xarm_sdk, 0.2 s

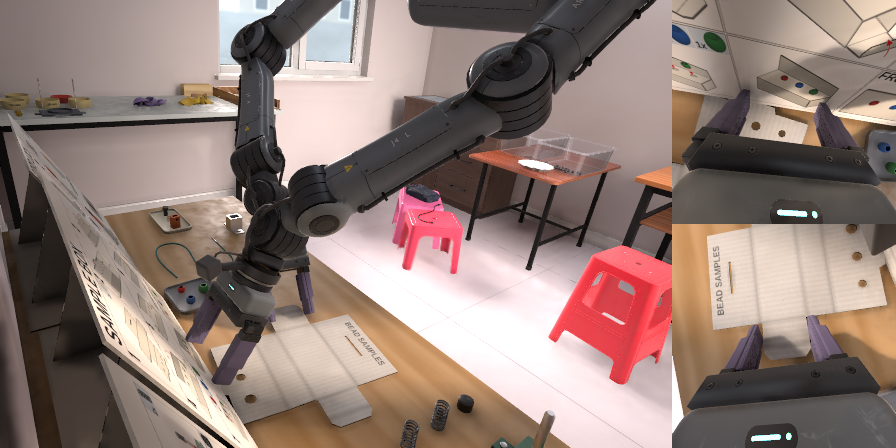R 418 -62 823, 22 59 -78, 95 -31 4, 64. L 588 -46 835, 51 -10 -85, -18 -98 1, 90. Base. Camera 861 403 1285, -70 -59 -41, -68 73 9
right.set_servo_cartesian([417.8, -61.7, 822.5, 177.3, -38.6, 73.8])
right.set_gripper_position(577)
left.set_servo_cartesian([587.7, -45.6, 834.7, 179.6, -31.3, -10.0])
left.set_gripper_position(814)
base.move(0.0, 0.0, 0.0)

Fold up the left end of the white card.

right.set_servo_cartesian([402.9, -61.7, 818.6, 179.8, -38.0, 73.3])
right.set_gripper_position(518)
left.set_servo_cartesian([591.6, -44.4, 830.5, 179.7, -31.3, -9.5])
left.set_gripper_position(815)
base.move(0.1, 0.0, 0.0)
